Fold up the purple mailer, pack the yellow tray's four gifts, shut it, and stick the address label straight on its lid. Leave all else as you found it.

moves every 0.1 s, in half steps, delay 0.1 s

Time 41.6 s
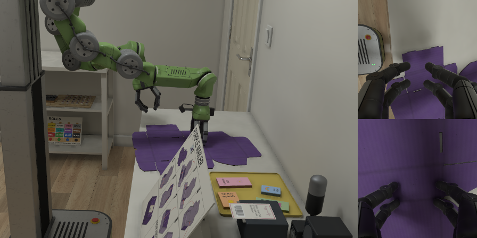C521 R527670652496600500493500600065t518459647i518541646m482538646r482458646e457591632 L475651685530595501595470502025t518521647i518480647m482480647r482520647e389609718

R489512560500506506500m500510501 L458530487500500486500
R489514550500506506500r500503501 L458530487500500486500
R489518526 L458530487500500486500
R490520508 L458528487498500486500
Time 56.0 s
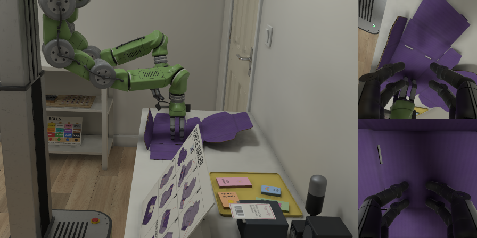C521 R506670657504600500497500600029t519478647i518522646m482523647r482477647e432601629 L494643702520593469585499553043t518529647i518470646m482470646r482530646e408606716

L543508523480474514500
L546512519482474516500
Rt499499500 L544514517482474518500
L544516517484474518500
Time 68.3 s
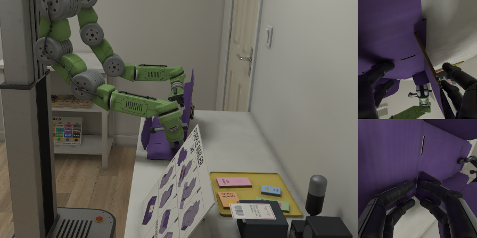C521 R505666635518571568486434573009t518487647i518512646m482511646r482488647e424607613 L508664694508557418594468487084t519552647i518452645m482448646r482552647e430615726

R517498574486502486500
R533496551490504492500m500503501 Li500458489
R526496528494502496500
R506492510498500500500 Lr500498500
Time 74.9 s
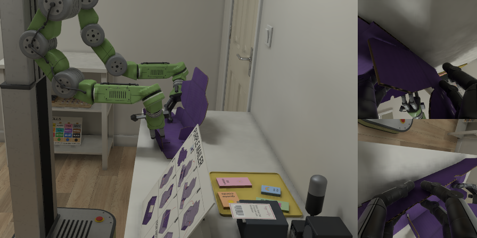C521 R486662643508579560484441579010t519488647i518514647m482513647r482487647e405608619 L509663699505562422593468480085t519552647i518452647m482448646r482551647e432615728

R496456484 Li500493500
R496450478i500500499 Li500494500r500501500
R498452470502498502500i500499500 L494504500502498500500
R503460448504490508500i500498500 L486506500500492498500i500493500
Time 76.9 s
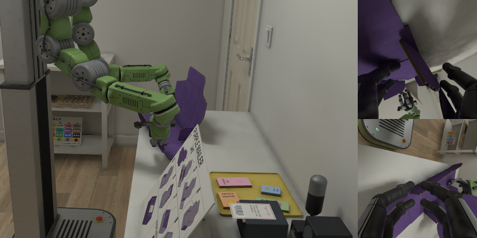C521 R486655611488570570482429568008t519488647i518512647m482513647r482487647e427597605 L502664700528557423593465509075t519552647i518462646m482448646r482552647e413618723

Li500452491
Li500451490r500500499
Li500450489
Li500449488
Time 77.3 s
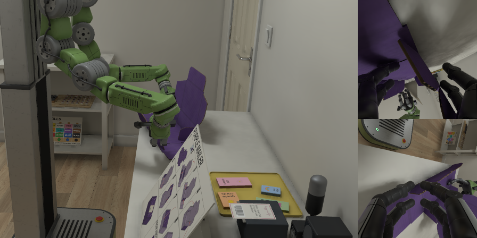C521 R486655611488570570482429568008t519488647i518512647m482513647r482487647e427597605 L503664700529557423593465509076t519552647i518460646m482448646r482552646e413618723

L482528492i500449487
Li500448486
hold
Li500451487r500500501
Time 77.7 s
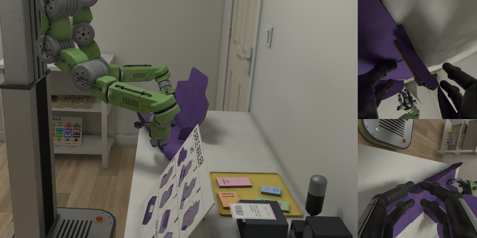C521 R486655611488570570482429568008t519488647i518512647m482513647r482487647e427597604 L503664700529557423593465509081t519552647i518456645m482448646r482552646e413618723

hold
R498502502 Lt500495500i500474497m500503500r500496500
R490522504502494492500 L478532494t500493500i500493501m500506500
R480544508504488484500e492514504 L476532494i500497502r500496500e480514492
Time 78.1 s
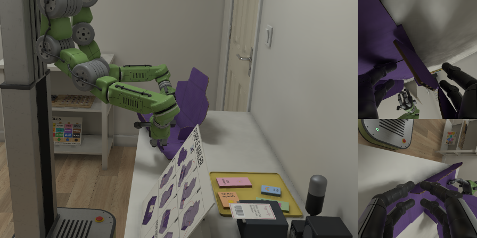C521 R486655611488570570482429568008t519488647i518512647m482513647r482487647e427597605 L503664700529557423593466509077t519550647i518457644m482449646r482551647e413618723

R476548520504488482500 L478530494t500499500i500503502r500496500
R479540532502492486500 L484526496t500490499i500513500m500517499r500481499
R483528548 L490524496t500480498i500522497m500531496r500466496
R489518556 Lt500501500i500483503m500498500r500496500
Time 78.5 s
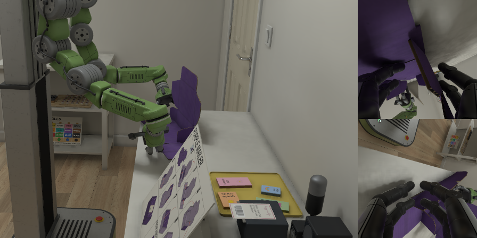C521 R481664616491570571469430565008t519488647i518512647m482513647r482487647e422601607 L499666699528557423594467509052t519541646i518472643m482462646r482545646e410620722

R513508548500500500500 L498518498i500474504
R538500531 Li500463505r500507501
R558494529 Li500461503r500504500
R567488537 Li500457502
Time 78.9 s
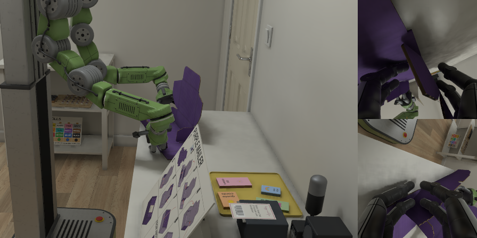C521 R485666625490570571469430564008t519488647i518512647m482512646r482487647e422603610 L500666699529557423593465509052t519545646i518477643m482457646r482545647e410620722

R557484553498502498500 Li500454500
R537482571496502496500m500503501 Li500451498
R509486584490502496500 Li500449497r500499500
R485494588486504496500m500505502 Li500449496
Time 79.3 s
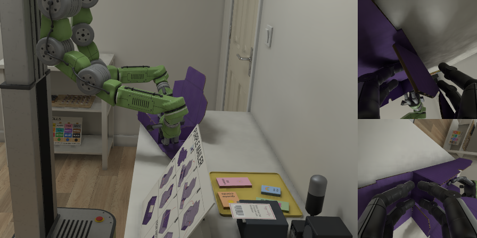C521 R496663637491571569468432566002t519488647i518506645m482511646r482487647e429602612 L501665700529557423593465509058t519545646i518471644m482455646r482547647e411620722

R463504571484504494500i500507502m500501501 Li500450495r500498500
R455508547488504494500 Li500451494
R466506523492502496500i500504501m500499500 Li500451493
R490500508i500503500m500499499 Li500452493r500499500
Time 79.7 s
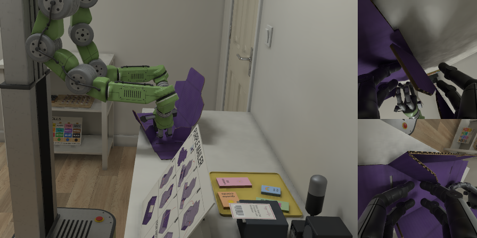C521 R489664650495579562467441574009t519488647i518513647m482513647r482487647e417604618 L500665700529557423593465509066t519545646i518463644m482455646r482546647e411620722

R518480508 Lr500499500
R538454513i500501500
R540430511
R530418504t500498500m500502501r500498500
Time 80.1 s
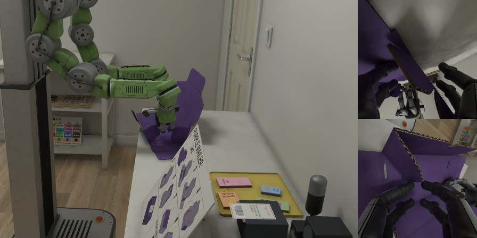C521 R493657652496579561467441574011t519488647i518515647m482512646r482487647e418603619 L501664700529557423593466509070t519545646i518459644m482455646r482545647e411620722

R518428494496500502500t500492500i500505500m500508501r500493500
R514446488488500502500t500487500i500511500m500513500r500487500
R512468484480502500500t500486500i500513500m500515500r500486500 Li500458494
R512484482472502500500
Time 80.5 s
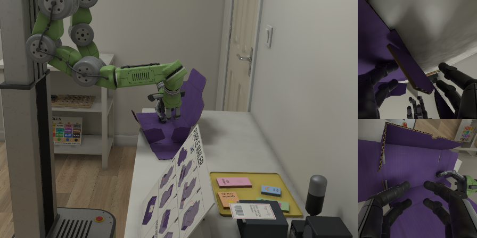C521 R497643650496583556468446578027t519478647i518521647m482521647r482479647e423597619 L501664700529557423593466509070t519545646i518459644m482455646r482545647e411620722

R510494480468502501500m500506500 Li500459494
R510498480466504501500
R510500480466504501500r500499500 Li500459495
R510502480468504501500 Li500460495
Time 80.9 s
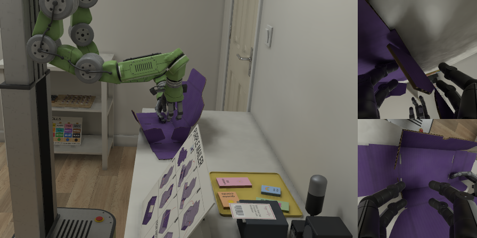C521 R499642645497593536470465589041t519471647i518528647m482529647r482472647e425594620 L501664700528557423594466509070t519545646i518459644m482455646r482545647e411620722

R506502486480502500500
R502500496492500500500
hold
Li500461495
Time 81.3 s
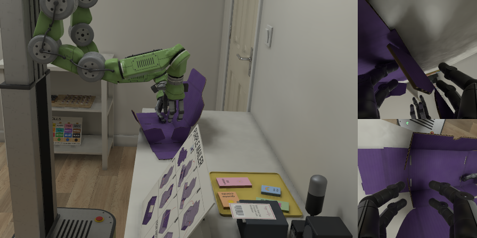C521 R500642642497597524471476593041t519471647i518529647m482529647r482471647e426593622 L501664700528557423594466509070t519545646i518459644m482455646r482545647e411620722

R500502500 Lt500498500i500482502m500503500r500497500
R494512500492502506500 L482532494t500492500i500500503m500508500r500492500
R488522498482506514500 L480532494t500488500i500504503m500512500r500488500
R488528500478506518500 L484530494t500488500i500503503m500512500r500488500
R490532500478506518500 L490528496t500495500i500501503m500505500r500501500
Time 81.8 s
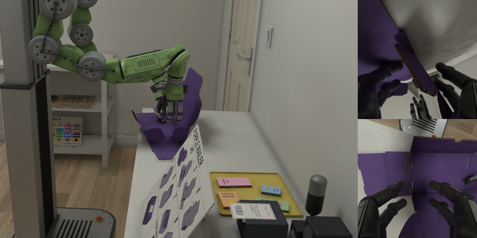C521 R498645642493598518474480595041t519471647i518529647m482529647r482471647e427593623 L498665699528557423594467509053t519538647i518468644m482462646r482541647e410620722

R496540502486504512500 L490528496i500497503m500501500r500499500
R500546500 L490528496t500493499i500507501m500510498r500487498
R502550500 L490526496t500480494i500521494m500528491r500466491
R504548500 L492526496t500469488i500535485m500542481r500450481
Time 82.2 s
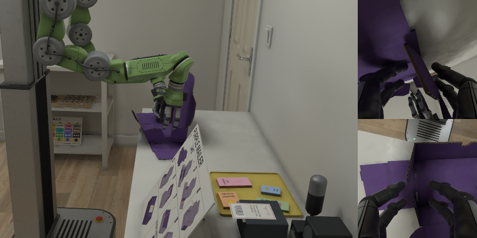C521 R496653641484598509478488597041t519471647i518529647m482529647r482471647e430593624 L496666699528557423594467509038t519531646i518477643m482469646r482541647e408620721

R502550502 L496524496t500506502i500488505m500492503r500495501
R500546502e496510500 Li500471510r500509504e494510498
R498530500e498514500 Lt500521506i500466510r500512504e496508498
L490516496t500507501i500464508r500507502
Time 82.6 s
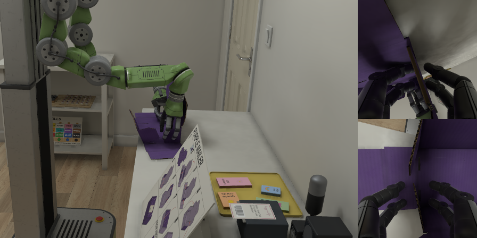C521 R496663641484598509478488597041t519471647i518529647m482529647r482471647e430597624 L497667699529558424594466509017t519524646i518491640m482482644r482527646e407621721

R500500500 Li500461507m500496500
Li500457507r500501500
Li500454506r500499499
Li500451505
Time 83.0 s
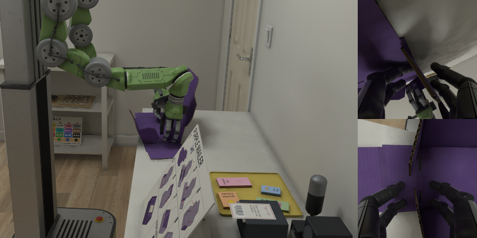C521 R496664641484598509478488597041t519471647i518529647m482529647r482471647e430599624 L497667699529557423593464509027t519531647i518488642m482470647r482534648e407621721

Li500447503r500498499
R498498498 Li500447502
Li500446501r500498499
Li500447500
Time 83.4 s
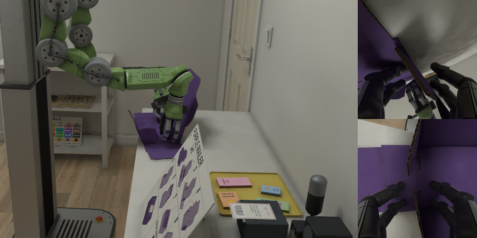C521 R496664641484598509478488597041t519471647i518529647m482529647r482471647e430599624 L497666699530557423593464509033t519531647i518482643m482470647r482532647e407621721

Li500447500r500498500
hold
R496500498t500502500i500498500m500499500r500501500 Lt500495500i500486505m500505500r500501500
R488500496500502500500t500509498i500488497m500489497r500511497 L480528492t500490500i500495504r500501500
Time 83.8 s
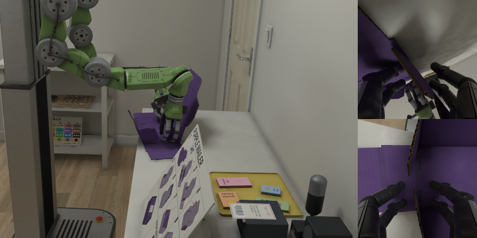C521 R496664641484598509478488597041t519471647i518529647m482529647r482471647e430599624 L498666700530557423593464509035t519531647i518480643m482470647r482531647e407621721

R482500496t500503500i500497500m500498500r500502500 L478528492t500495500i500497504m500505500
R480502496500504500500t500507498i500491498m500491498r500509498 L484524494t500495500i500494504m500505500r500499500
R484502494t500498500i500503501m500502501r500498501 L488522496m500505500r500499500
R484502494 L490522496t500493498i500499502m500509497r500488498
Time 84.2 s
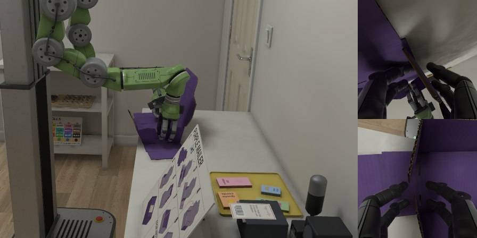C521 R493664640485598509480488597029t519477646i518522646m482524646r482477646e426599624 L495667699529557423593465509017t519523647i518490642m482476647r482535647e406621721

R486504496500502502500 L490520496t500482493i500514495m500525490r500470491
L490520496t500473486i500527484m500537479r500454480
R500500500 Lm500529483r500459481
Lt499511504i500480507m500480509r500497502
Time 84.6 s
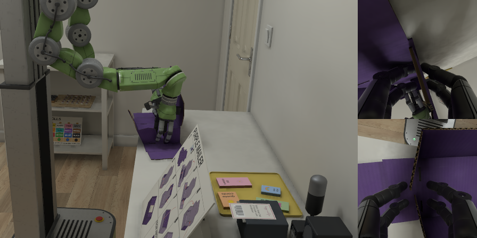C521 R490665639485598509481488597033t519475646i518524647m482525646r482476646e424600623 L494668699529558424593466509000t519511643i518497640m482500637r482523644e405621720

Lt499514505i500476508m500469515r500497503
Lt499515505i500473508m500469513r500497503
Lt500505502i500471509m500488504
R502502502 Lt500498499i500469508m500498500r500493500
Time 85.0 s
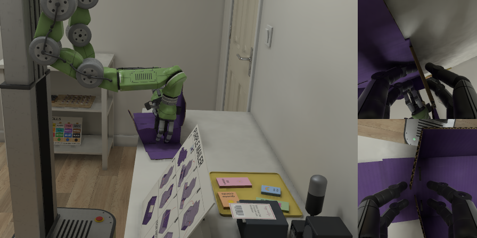C521 R490665639484598509481488597033t519475646i518524647m482525646r482476646e424599623 L495668699529558424593465509014t518523647i518493641m482481646r482525648e405621720

Li500467508r500492499
Li500465508m500502500
Li500463508r500492498
Li500460507m500501500
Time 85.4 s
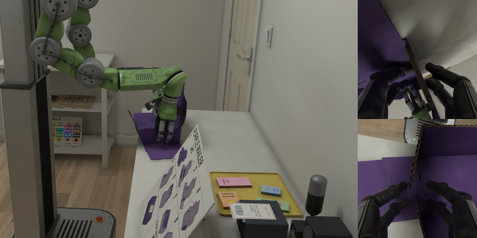C521 R490665640484598509481488597033t519475646i518524647m482525646r482476646e424599623 L495667699530557424593464509014t518521646i518491642m482479647r482523649e405621720

Rt500501500i500498500m500498500r500502500 Lt500499501i500474508m500502500r500491498
Rt500504500i500495500m500495500r500504500 Lt500498500i500491505m500505499r500490497
R498498502i500495500r500504500 L486524494t500492498i500502501m500513496r500482494
Rt500504500i500495500m500495500r500504500 Lt500498500i500487505m500501500r500495498
R498500504t500504500i500495500m500495500r500504500 L490522496i500483506m500497501r500495498
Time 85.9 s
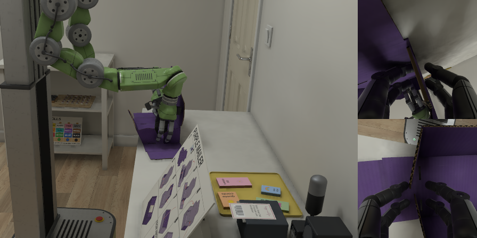C521 R490665640484598509481488597026t519478646i518521647m482521646r482479646e424599623 L495667699529557424593465509008t518518646i518494642m482484646r482522648e405621720

Ri500495500m500495500r500504500 L490520496i500479507r500494497
R500500504t500504500i500495500m500495500r500504500 Li500476507r500492497
Rt500504500i500495500m500495500r500504500 Li500474508r500491497
R498498504i500495500m500495500r500504500 Li500471508r500490497
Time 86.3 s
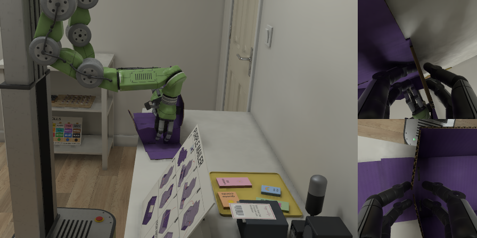C521 R490665640484598509481488597017t519483646i518515647m482516646r482483646e424599623 L494668699529558424593465509008t518518647i518494642m482482646r482524648e405621720

Rt500504500i500495500m500495500r500504500 Li500469508r500489497
R498500502t500504500i500495500m500495500r500505500 Li500466508r500489497
R498500502500502500500t500504500i500495500m500495500r500505500 Li500464508r500488496
R498500504500502498500t500504500i500494500m500495500r500505500 Li500462508r500488496
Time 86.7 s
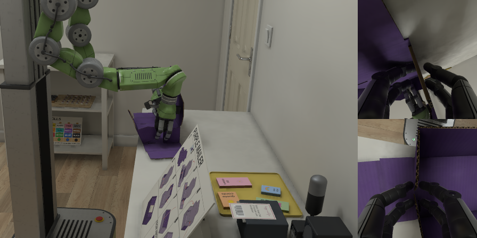C521 R490664641484598509481488597006t519487646i518510647m482510647r482488647e424599623 L495667699529558424593464509009t518518647i518493642m482482647r482522647e405621720

R498502506496500488500t500504501m500495500r500505500 Li500460508r500488496
R498506506494500478500t500503499i500493497m500494497r500506497 Li500458508r500488496
R496508508492500472500t500516491i500475485m500475485r500525486 Li500456507r500488496
R496508508492500470500t500527482i500461470m500462471r500539472 Li500455507r500487496
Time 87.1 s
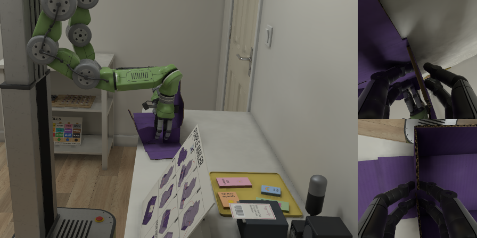C521 R490665642493599507481492598000t519490647i518506647m482507647r482491647e419601623 L495667699530557424593464509011t518518647i518491643m482482647r482521647e405621720

R498508508495500468500t500531478i500457463m500458464r500543465 Li500454507
R498510506501500468500t500530479i500458464m500458465 Li500453506
R498512508503500468500t500529480i500458465m500459466r500542466 Li500452506r500486495
R498514506506500470500r500542467 Li500452505
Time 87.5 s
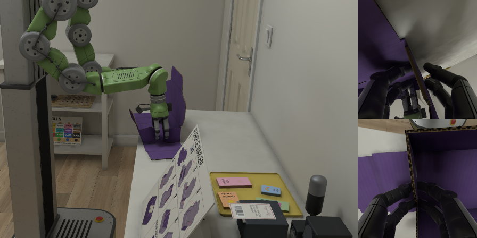C521 R490666643515599504480499598000t518492645i518504645m482505645r482493645e406605621 L495667699530557424593464509012t518518647i518490643m482482647r482521647e405621720

R498516506504500478500 Li500451505
R498518504502500486500 L488526492498502504500i500451504r500487495
R506516502502504494500 L500526492498504506500
R514512500500508498500 L514526490496506510500
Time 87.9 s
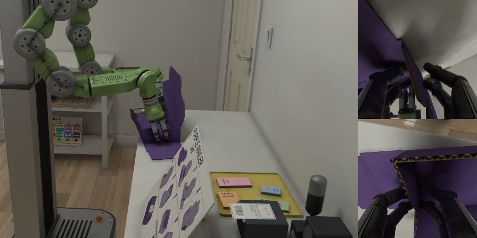C521 R490668644530595506480500598000t517492645i518504645m482505645r482493645e397607619 L495667699530557424593464509014t518518647i518488644m482482647r482517646e405621720

R520512498500510500500 L526528488496506510500r500492496
R524512498500510500500 L534530485496508510500r500496498
R526512496502512500500 L538532485496508510500i500465504r500506502
R528512496502512502500 L540534483496506508500i500472504r500510504
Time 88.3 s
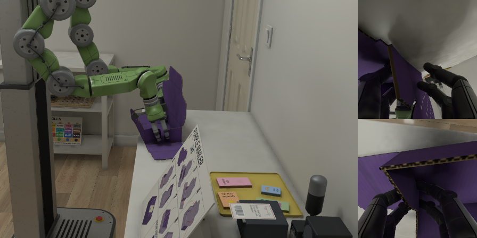C521 R492668644532595504486501599000t517492645i518504645m482505645r482493645e400608620 L500665700524558422595468506031t518518647i518471645m482482647r482507642e414620723

R528512498500512502500 L542536483498506506500i500479505r500510504
R526514498500510500500 L542536485498506504500i500485506m500505499
R520518500502508500500t502530480i499459467m499459468 L528534488i500489507m500507499
R514524500 Li500493507m500509498
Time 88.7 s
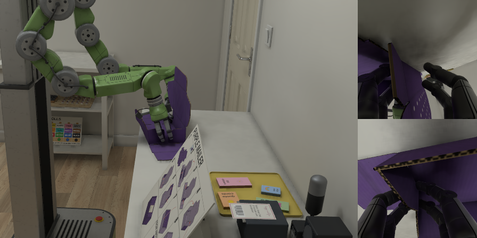C521 R496668643532595502493500600000t517492645i518504645m482504645r482493645e403608621 L508665698516558420597475502036t518518647i518466645m482476648r482517646e427617726

R508524500 L502534488i500495507m500510498
R506524500500502502500i500459465m500459467 Li500496507
Li500498506m500509497
Li500497506
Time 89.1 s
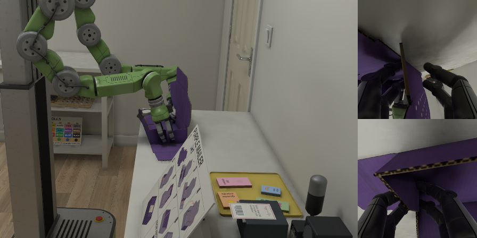C521 R497668643533594502495500600000t517492645i518504645m482504645r482493645e404608621 L509665698516558420597475501029t518518647i518473647m482481647r482518647e428617727

L506532488498500498500i500496506
Li500495506
Lm500499500
L502530488t500502500i500492505m500496501r500502500
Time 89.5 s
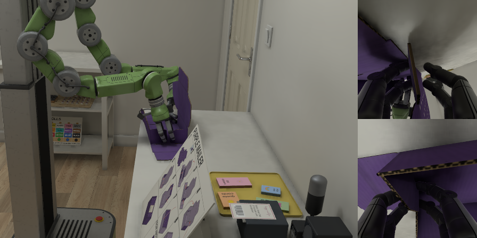C521 R497668643533594501495500600000t517492645i518504645m482504644r482492645e404608621 L509666698516558420597475502022t518518647i518480648m482486645r482518647e428617727

L498520492t500507500i500485504m500489502r500507500
L492508498t500509500i500479503m500487501r500509500
L486498506i500476503
L482488516i500475502e478510500
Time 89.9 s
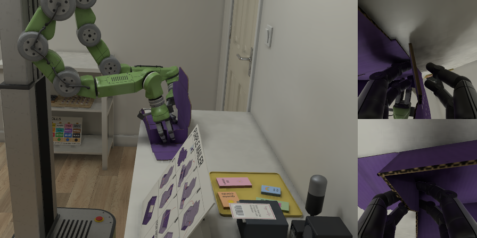C521 R497668643533594501495500600000t517492645i518504645m482504644r482493645e404608621 L508666698516558420597475502027t518524647i518482648m482478647r482524647e426617726

L483482538i500479500r500502500e488506508
L489478558i500489498e502498516
L491476570i500507498e508490522
L489476572i500513498e510490524
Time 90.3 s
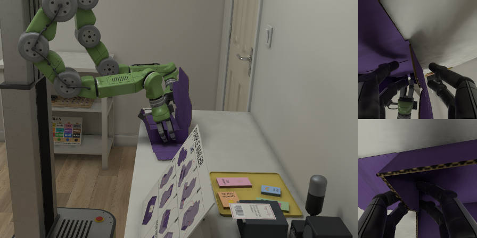C521 R498668644533594502495500600000t517492645i518504645m482504644r482493645e404609621 L505662706517557420597474502054t518527647i518458649m482472646r482528647e424618728

L487472578i500512498e510490528
L483470578500500502500t500497500i500503499m500502501r500497500
L479478554500494512500t500492500i500504499m500507500r500492500
L476488522500486522500t500488500i500509500m500512500r500488500
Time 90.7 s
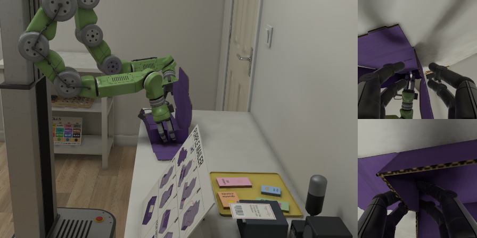C521 R498668644533594501495500600000t517492645i518504645m482504644r482493645e404608621 L502656723517557420597474502041t518527647i518470647m482472646r482527647e425616733

L474494502500480528500t500488500i500513500m500513500r500488500
L474494498498480530500t500494500i500512500m500505500r500494500
L476496500498480530500t500497500m500505500r500495500
L476496502498480530500i500506500
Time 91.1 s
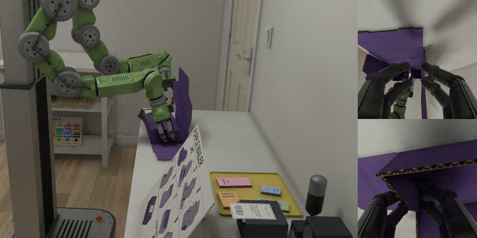C521 R498668644533594501495500600000t517492645i518504645m482504644r482493645e404608621 L496654726517560422599492515017t518514647i518481647m482485647r482515647e421616732

L474496500498478530500t500497499i500503499m500504499r500496499
L474496500500478528500t500499500i500503500m500502500r500499500
L476496500500478528500i500502500
L476496500498478528500
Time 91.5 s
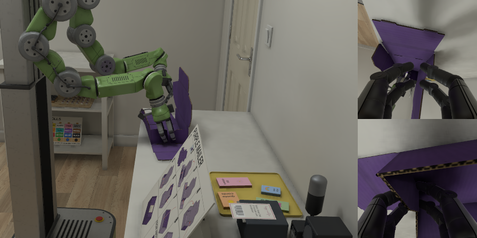C521 R498668644533594501495500600000t517492645i518504645m482504644r482493645e404608621 L490653726516563424594513531010t518512646i518486646m482488646r482512646e417616730

L474496498498478528500
L474498498498478528500
L474500498500478528500e482498488
L476500498500478528500e482500488
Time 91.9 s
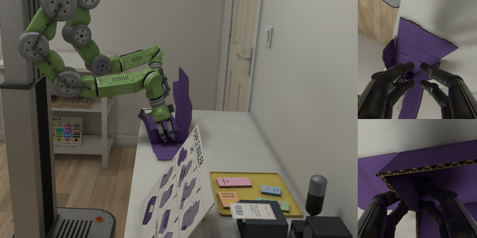C521 R498668644533594501495500600000t517492645i518504645m482504644r482493645e404608621 L484652727516566427583531546009t518512647i518487647m482488647r482512647e412615727

L474502496498478526500
L474502496498476526500
L474504496498476526500
L474506494496476526500
